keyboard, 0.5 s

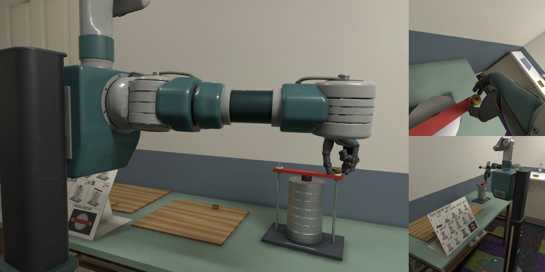R 397 172 825, -1 100 1, 99 1 16, 33, tips 15 23 124, 23 71 125, 6 71 125, -10 40 66, -21 39 59. Base. Camera 416, 0 10 100, 100 -2 0

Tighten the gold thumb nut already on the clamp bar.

> a1 r2 i1 q51 l2 x7 thumb 0 5 0 index 0 -3 0 middle 0 -4 0 little 0 0 1
